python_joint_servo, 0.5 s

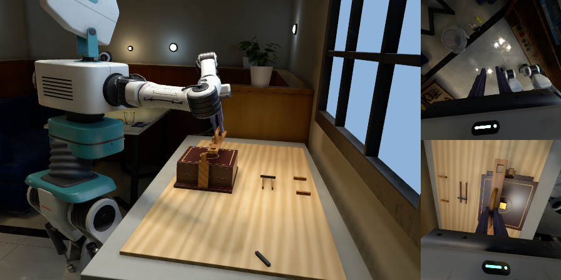R joints 89 98 -65 130 -85 110 9, 289 -450 210, 8 -18 -98, -37 91 -19, 13. L joints 84 61 -66 113 -86 108 49, 407 294 183, 1 0 -100, -5 -100 0, 28. Torso joints 353. Base. Camera -768 -1063 519, 82 50 -27, 53 -85 4
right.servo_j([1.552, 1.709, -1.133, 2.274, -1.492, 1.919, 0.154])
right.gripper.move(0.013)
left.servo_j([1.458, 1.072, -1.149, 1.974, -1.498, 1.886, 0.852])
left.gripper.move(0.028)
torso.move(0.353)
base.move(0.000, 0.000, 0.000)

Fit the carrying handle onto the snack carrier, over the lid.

right.servo_j([1.542, 1.689, -1.123, 2.367, -1.443, 1.912, 0.277])
right.gripper.move(0.000)
left.servo_j([1.457, 1.073, -1.149, 1.975, -1.498, 1.885, 0.851])
